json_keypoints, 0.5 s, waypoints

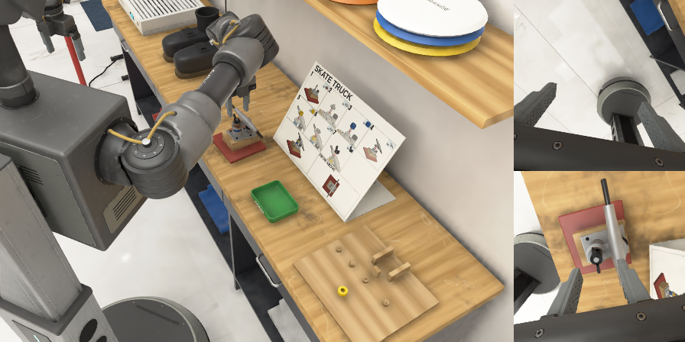R 631 -149 151, 0 0 -100, 81 -59 0, 47. L 509 376 305, 0 0 -100, 0 -100 0, 110. Base. Camera -386 -660 1024, 64 28 -71, 40 -92 -1
{"right": {"points": [631.8, -149.5, 271.3, 604.1, -129.6, 151.4, 658.6, -169.0, 151.2]}, "left": {"points": [509.2, 375.8, 425.1, 509.2, 310.8, 305.1, 509.2, 440.8, 305.1]}, "base": [0.0, 0.0, 0.000]}

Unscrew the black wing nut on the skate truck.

{"right": {"points": [630.5, -143.5, 238.7, 604.2, -125.1, 118.8, 655.7, -161.6, 118.6]}, "left": {"points": [509.5, 376.0, 424.8, 509.4, 311.0, 304.9, 509.5, 441.0, 304.8]}}
